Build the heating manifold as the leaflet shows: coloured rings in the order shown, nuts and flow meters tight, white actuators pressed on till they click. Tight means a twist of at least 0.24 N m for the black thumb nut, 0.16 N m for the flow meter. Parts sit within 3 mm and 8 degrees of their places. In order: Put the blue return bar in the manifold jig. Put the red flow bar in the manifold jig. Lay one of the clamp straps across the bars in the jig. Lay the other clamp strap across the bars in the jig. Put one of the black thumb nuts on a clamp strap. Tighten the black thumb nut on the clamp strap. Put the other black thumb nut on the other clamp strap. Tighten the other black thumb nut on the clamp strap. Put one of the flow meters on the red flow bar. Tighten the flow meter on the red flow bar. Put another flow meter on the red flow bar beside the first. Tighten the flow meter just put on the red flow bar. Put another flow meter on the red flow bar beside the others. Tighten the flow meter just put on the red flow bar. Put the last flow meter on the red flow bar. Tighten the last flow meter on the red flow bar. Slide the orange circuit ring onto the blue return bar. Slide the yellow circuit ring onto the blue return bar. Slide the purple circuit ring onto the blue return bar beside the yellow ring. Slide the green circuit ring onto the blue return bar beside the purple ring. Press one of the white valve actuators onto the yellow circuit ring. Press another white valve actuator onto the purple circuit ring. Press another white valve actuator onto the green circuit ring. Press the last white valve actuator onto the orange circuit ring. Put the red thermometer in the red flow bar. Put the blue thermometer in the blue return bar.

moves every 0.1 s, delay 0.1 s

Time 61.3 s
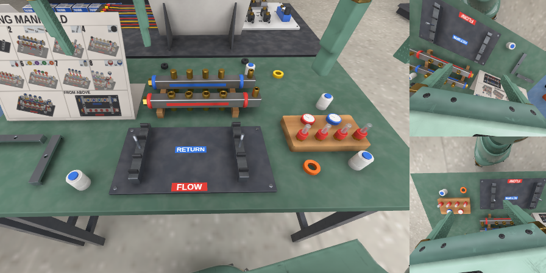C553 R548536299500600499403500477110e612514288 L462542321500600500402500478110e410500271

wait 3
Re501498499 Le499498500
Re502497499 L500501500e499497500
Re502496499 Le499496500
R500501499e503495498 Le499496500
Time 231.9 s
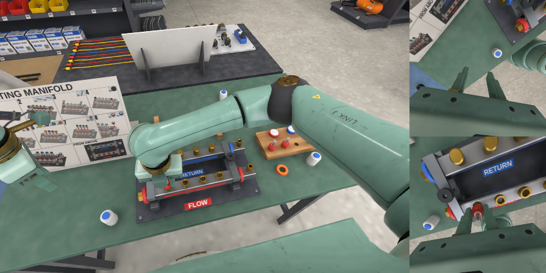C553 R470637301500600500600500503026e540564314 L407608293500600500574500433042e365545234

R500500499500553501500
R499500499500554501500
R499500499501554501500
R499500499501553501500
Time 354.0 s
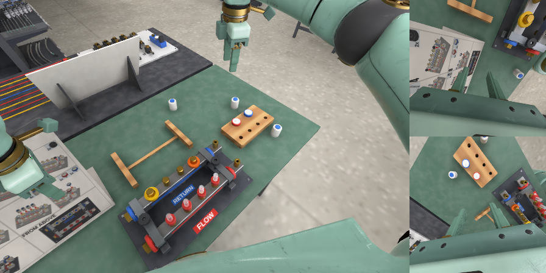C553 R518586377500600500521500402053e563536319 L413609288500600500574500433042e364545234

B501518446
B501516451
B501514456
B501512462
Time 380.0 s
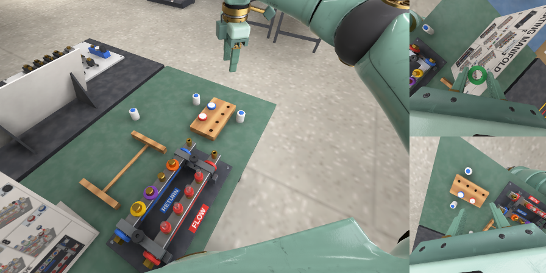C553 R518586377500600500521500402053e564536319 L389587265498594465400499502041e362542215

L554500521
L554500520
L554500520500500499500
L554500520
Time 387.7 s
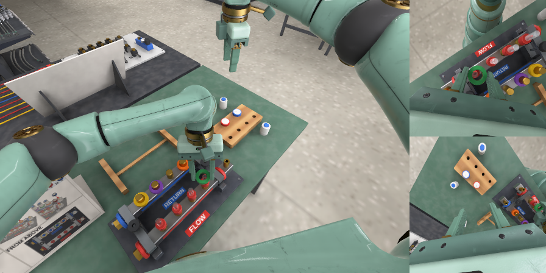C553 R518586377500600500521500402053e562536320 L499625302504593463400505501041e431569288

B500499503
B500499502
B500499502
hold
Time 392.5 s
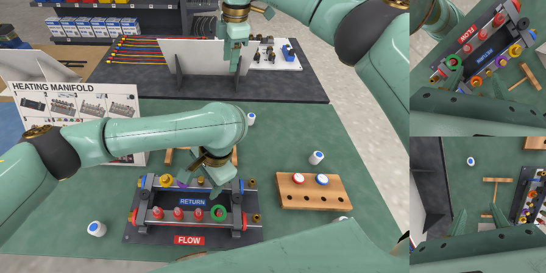C553 R518586377500600500521500402053e563536319 L501619293486599492448500585064e436569287

L505500490501518497500
L506500490501518497500
L506500490501517497500e502511495
L506500489501517497500e502512494
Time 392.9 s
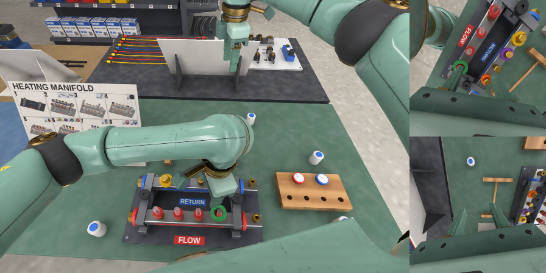C553 R518586377500600500521500402053e563536319 L503620289489599497473500596064e437573286

L506500489501518497500e502511495
L506500489501518497500e502510495
L506500489500518497500e502511494
L506499490500517497500
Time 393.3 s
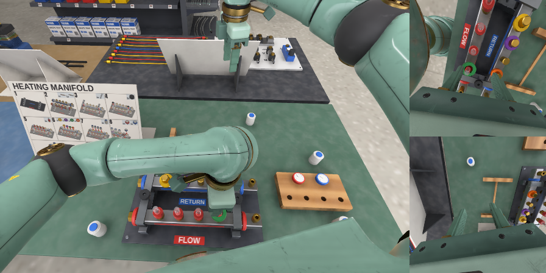C553 R518586377500600500521500402053e563536319 L506620285494600500499500600064e437578284

L506500489500517496500
L505502491499518496500
L503504494499517497500
L502503496500510498500
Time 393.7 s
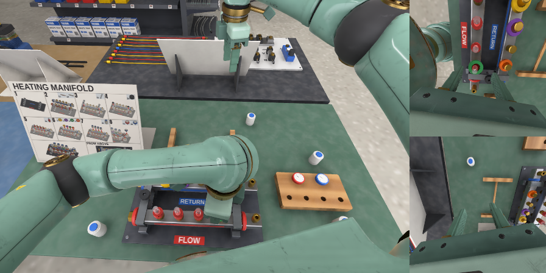C553 R518586377500600500521500402053e563536319 L508620281499600500526500597064e438582281

L502502497
L501501498500500500500
hold
hold
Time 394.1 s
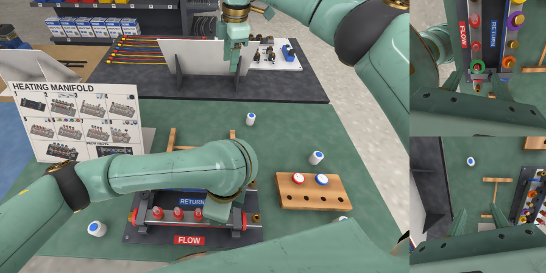C553 R518586377500600500521500402053e563536319 L509621280500600500531500595064e438585279

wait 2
L501513498e502514490
L502526497500500501500e503525482
L501526497e503523482
L500518499
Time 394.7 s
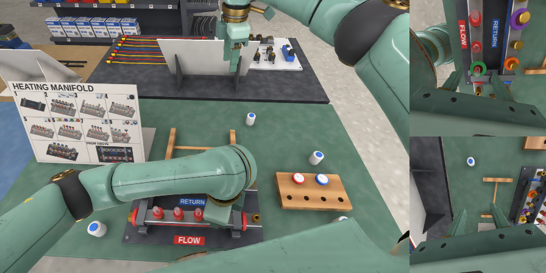C553 R518586377500600500521500402053e563536319 L509627279500600500531500595064e439590276

L500511500
L500505500500500500460
L500501499500500500460
L500499499500500500460
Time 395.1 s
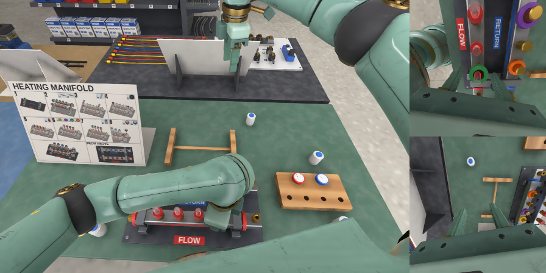C553 R518586377500600500521500402053e563536319 L509632279499600500531500595062e439594272

L500499499500500500490
L500499499500500500490
L500499500500500500490
hold
hold
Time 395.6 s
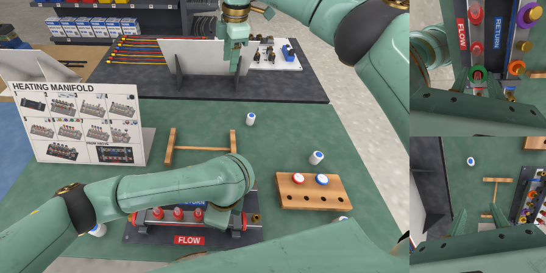C553 R518586377500600500521500402053e563536319 L509632279499600500531500595041e439594272

L500500499
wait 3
L500492500
L500485500
L500482500
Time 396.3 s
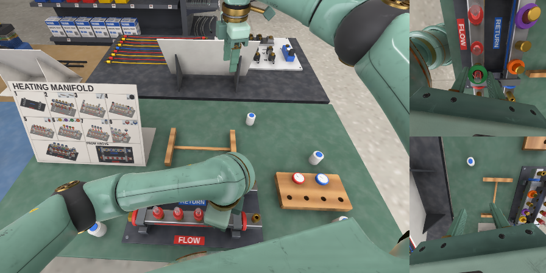C553 R518586377500600500521500402053e563536319 L509630279499600500531500595041e439593273

L500482500
L500479500e500485511
L499478503500498500500
L493481516500495500500
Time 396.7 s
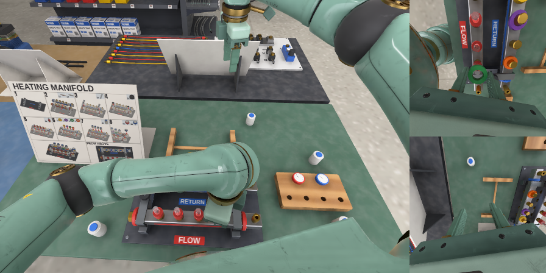C553 R518586377500600500521500402053e563536319 L509622279499600500531500595041e439587278

L486487530500492500500
L481496539500490500500e485497501
L479504541500490500500e487505496
L480513539500491500500e491511492
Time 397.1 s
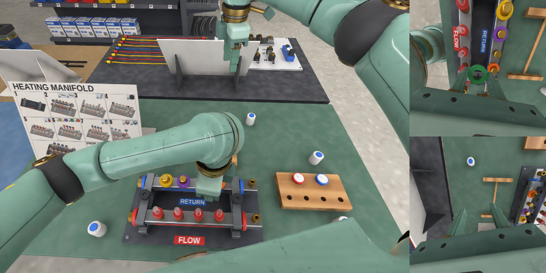C553 R518586377500600500521500402053e563536319 L503618293499600499519501598041e435581281

L482520535501491501500e496515489
L489524522501492501500e501518488
L495523509501494500500
L499516502
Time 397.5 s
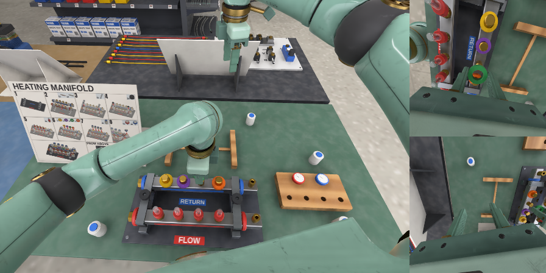C553 R518586377500600500521500402053e563536319 L497626305499600499507501600041e433587277

L499507500
L500502499
hold
hold
hold
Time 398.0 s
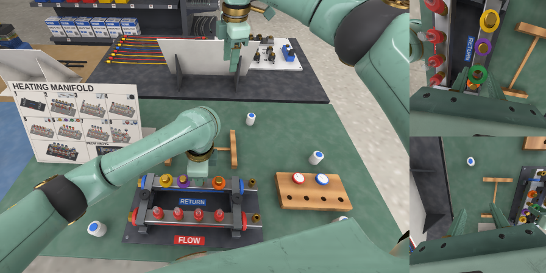C553 R518586377500600500521500402053e563536319 L497629306499600499505501600041e433590275

hold
L502509499
L503518499
L502518499
L501514500
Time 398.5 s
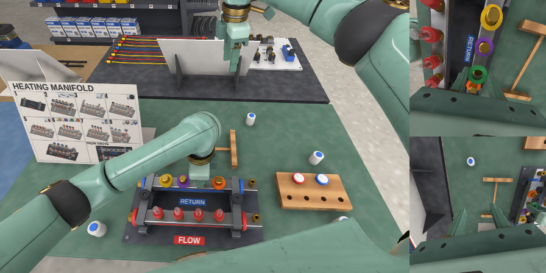C553 R518586377500600500521500402053e563536319 L498634305499600499505501600041e434592273

L501513499500500500500
L501513499e504508492
L500513499e504508492
L500512499
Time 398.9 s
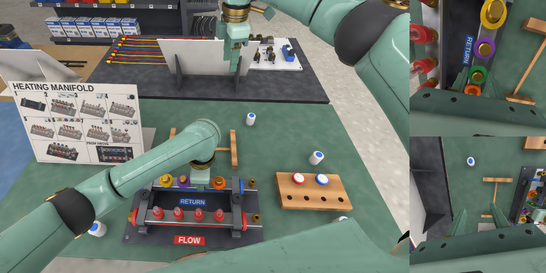C553 R518586377500600500521500402053e563536319 L498640306499600499505501600041e436595271

L500508499
L500505499
hold
hold
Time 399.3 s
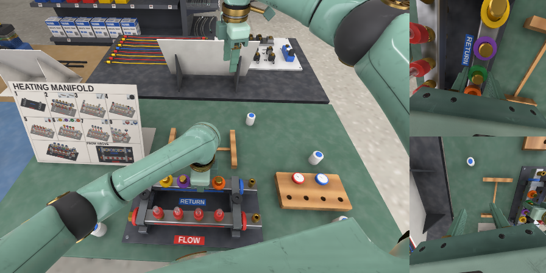C553 R518586377500600500521500402053e563536320 L498641306499600500505500600041e436597269

L500503499500500500514
L500503499500500500512
hold
hold
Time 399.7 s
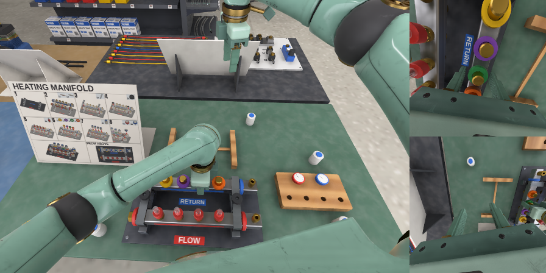C553 R518586377500600500521500402053e563536319 L498642306499600500505500600053e436597269

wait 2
L500490500
L499479500500500500505
L492468500
L482465500
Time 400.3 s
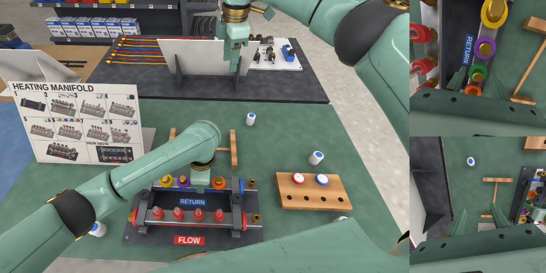C553 R518586377500600500521500402053e563536319 L498638306499600500506500600058e435595271

L466478500
L453494499e459499491
L447502496e456505482
L446503493e457504478
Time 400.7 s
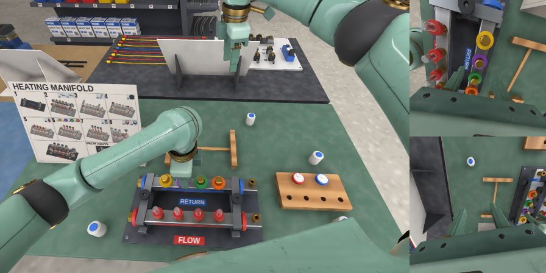C553 R518586377500600500521500402053e563536319 L484629306499600500505500600058e422591272

L447504489e457502474
L448504486e458501471
L448504483e459500467
L449504479e461499463
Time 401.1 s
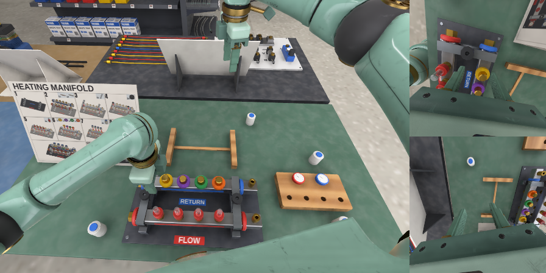C553 R518586377500600500521500402053e563536319 L462630302499600500506500600058e404592261

L452504476e464497461
L453504473e465495458
L455503470e467492454
L457503468e470489452
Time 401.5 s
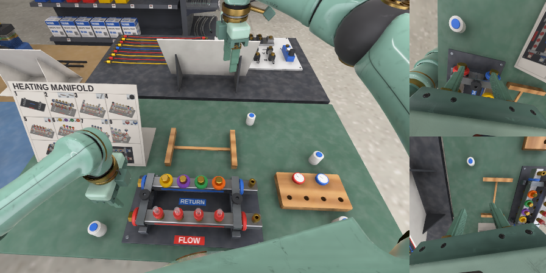C553 R518586377500600500521500402053e563536319 L441632292499600500505500600058e388591244

L460506467
L464510467
L476517477
L488522489
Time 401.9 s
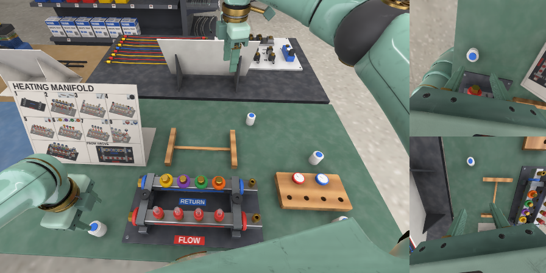C553 R518586377500600500521500402053e563536319 L424635279499600500505500600058e376585224

L496517495500500500500
L499508498
hold
hold
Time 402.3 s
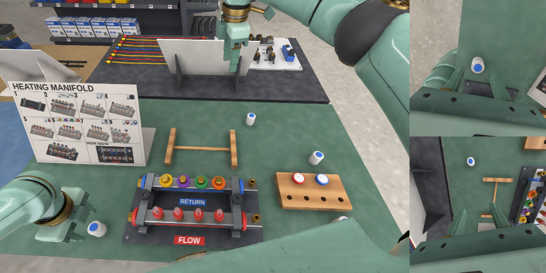C553 R518586377500600500521500402053e563536319 L420642276499600500505500600058e376585218

hold
hold
hold
L500510500
L501521500
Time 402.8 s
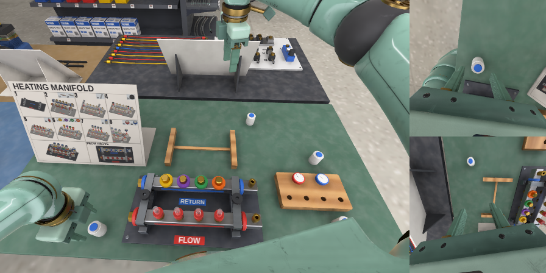C553 R518586377500600500521500402053e563536319 L420642276499600500505500600058e376586218

L501526500e510514494
L500525500e510513494
L500520500500501500500e507509495
L500514499
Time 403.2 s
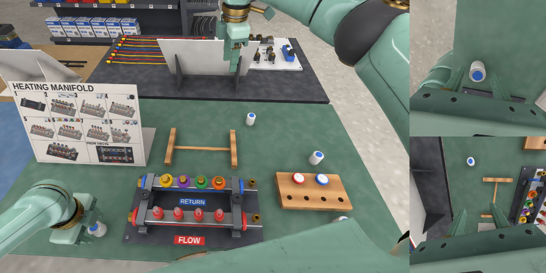C553 R518586377500600500521500402053e563536319 L421653276500600500505500600058e380591216

L500508499
L500504500500500500460
L501501500501500500460
L501499500501500500460
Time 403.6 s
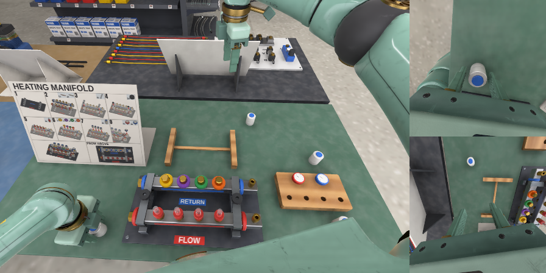C553 R518586377500600500521500402053e563536319 L421656276500600500506500600037e381592216

L500498500500500500490
L499499500500500500490
L500500500500499500490
hold
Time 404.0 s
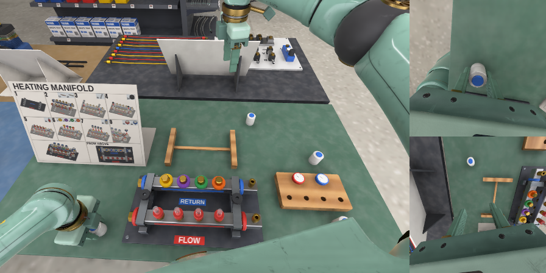C553 R518586377500600500521500402053e563536319 L421656276500600500506500600035e381592215

L500499499500500500500
hold
L500499500
hold
hold
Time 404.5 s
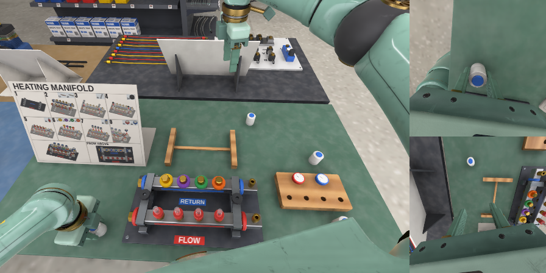C553 R518586377500600500521500402053e563536319 L421656276500600500505500600035e381592215

L501490499
L502479500
L507468504
L515461509
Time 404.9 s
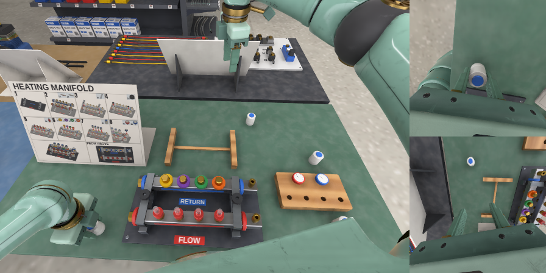C553 R518586377500600500521500402053e563536319 L421650276500600500505500600035e380591216

L526464517
L535472523
L540476526
L541476526
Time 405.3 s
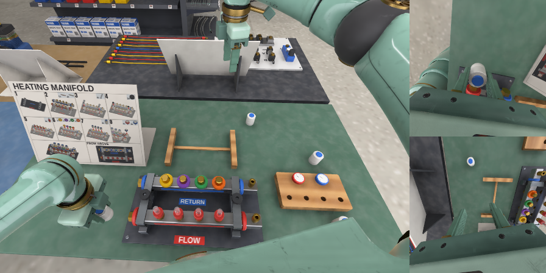C553 R518586377500600500521500402053e563536319 L433636284499600500506500600035e382591229

L541476526
L541477526e525495549
L541477526500500499500e528492547
L541477526e528487545
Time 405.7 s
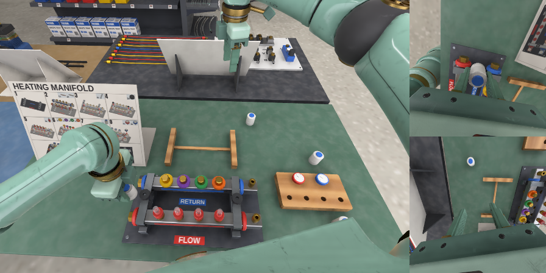C553 R518586377500600500521500402053e563536319 L451627295499600500506500600035e392589252

L542478526e531485542
L539483524e532488534
L529498517
L516512509
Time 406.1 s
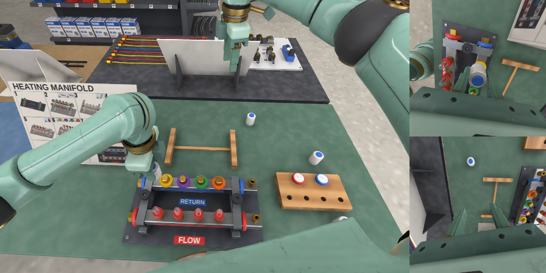C553 R518586377500600500521500402053e563536319 L467619305499600499506501600035e405584270

L506514503
L502507501
hold
hold
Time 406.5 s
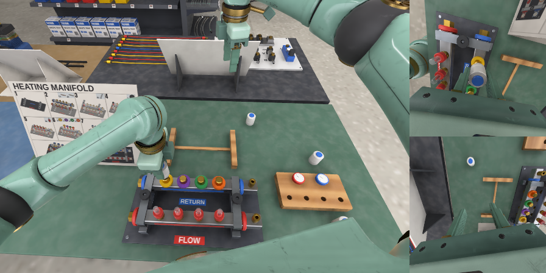C553 R518586377500600500521500402053e564536319 L470623307500600500506500600035e410587270

hold
L499500499
hold
hold
hold
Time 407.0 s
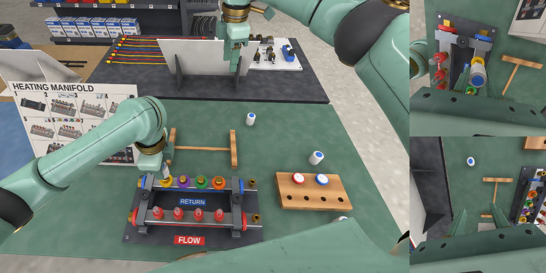C553 R518586377500600500521500402053e563536319 L470623307500600500506500600035e410587270

L500511499
L499521499
L499521499e507519487
L499516499
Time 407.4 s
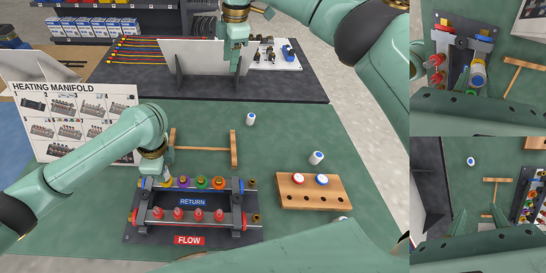C553 R518586377500600500521500402053e563536319 L470629307500600499506501600035e411590268

L500514499
L499513499
L499507499
hold
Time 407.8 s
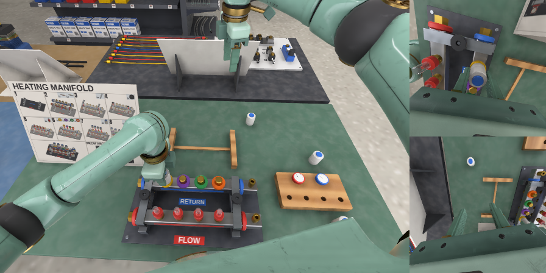C553 R518586377500600500521500402053e563536320 L470634307500600500506500600035e413595264

hold
L499501499
L499498500
hold
hold
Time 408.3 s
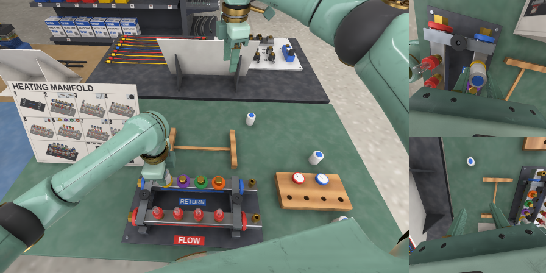C553 R518586377500600500521500402053e563536319 L470634307500600500506500600035e413595264

L499498500500500500514
L499498499500500500512
L499498499
hold
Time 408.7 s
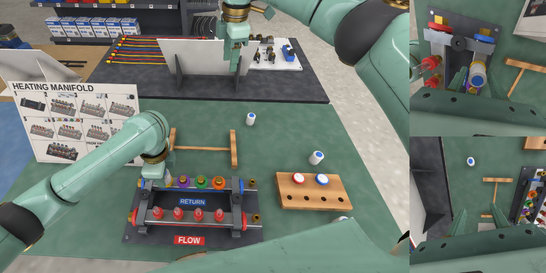C553 R518586377500600500521500402053e563536319 L470633307500600500506500600047e413595264

hold
hold
R515508492500500500505 L500491500
R531517485 L499480500
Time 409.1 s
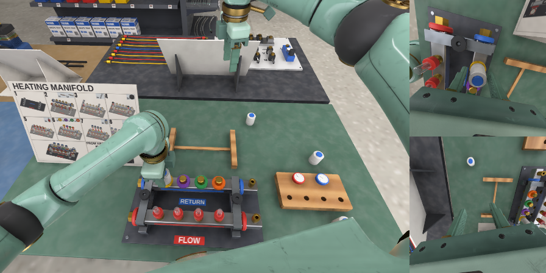C553 R519586376500600500522500402054e564536319 L470633307500600500506500600047e413595264

R542523480 L496468499
R545524478 L489462496e480473512
R546525476 L472469493e471478500
R546526476 L458481490e463485486
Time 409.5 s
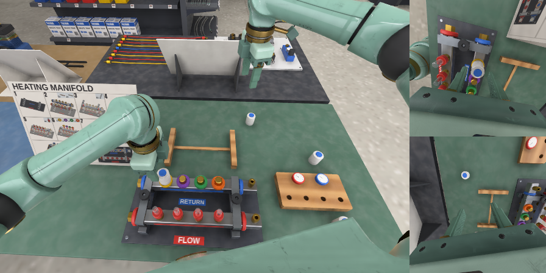C553 R536596368500600501521501402058e583541315 L466620306500600500506500600047e407586269

R546526476 L451489487e460490477
R547526477 L450490487e461491472
R547525477 L450491487e464491469
R546525478 L450492488e467491467
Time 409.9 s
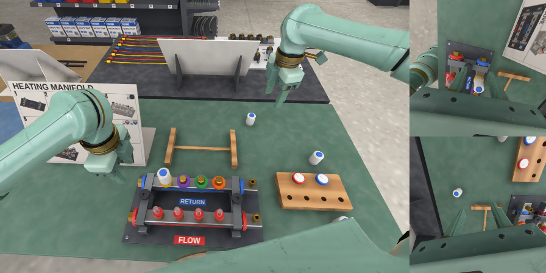C553 R556607359500600501521501402058e603547305 L446614302500600500506500600047e392581261

R546525477 L449492487e470490466
R546525478 L450492487e473489465
R545524478 L451491488e476489465
R546525478499501500500 L451492488
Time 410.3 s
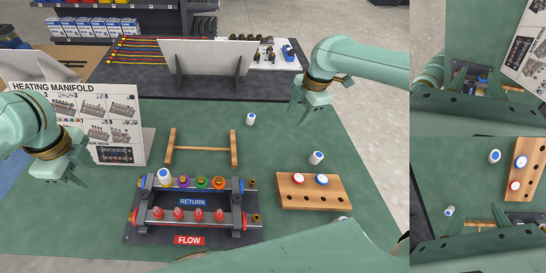C553 R576618350500600501521501402058e617550292 L425611297501600500506500600047e379577247

R546525478 L458493490
R546525478 L468494492
R544527479 L483497495
R540530481 L494499498
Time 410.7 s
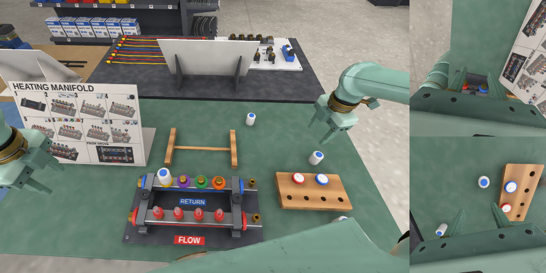C553 R596629340500600500521500402058e626549280 L409609293501600500506500600047e371572234

R528530487
R515528494
R505518498
R501508499
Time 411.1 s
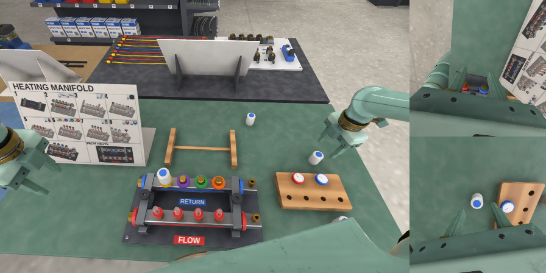C553 R606641335500600499521499402058e628550275 L408608293500600500506500600047e371572233

hold
hold
hold
hold
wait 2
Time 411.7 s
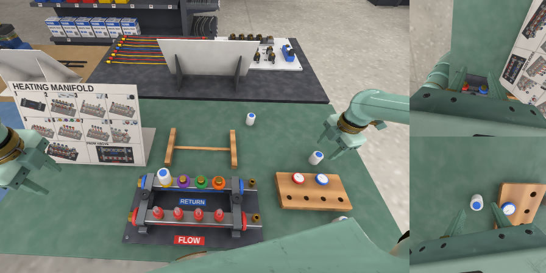C553 R606642335500600500521500402058e628551275 L408609293500600500506500600047e371572233

hold
L500500499
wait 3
R498510501501500501500
R495521503
R496527502
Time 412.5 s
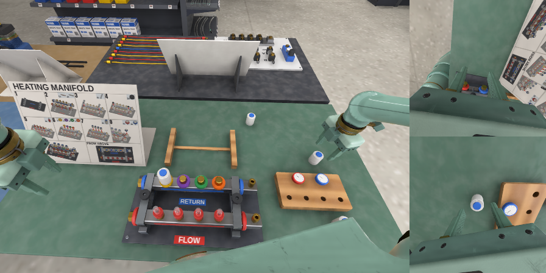C553 R606646335499600500520501402058e628552276 L408609293500600500506500600047e371572233

R499526501
R500521500
R500516500
R500509500
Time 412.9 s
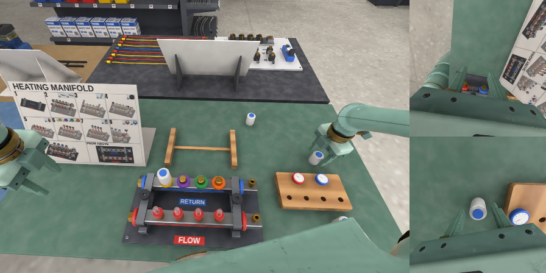C553 R605656336499600500521500402058e625557279 L408609293500600500506500600047e371572233

R500504500500500500460
R500501500500500500460
R500499500500500500460
R500498500500500500490
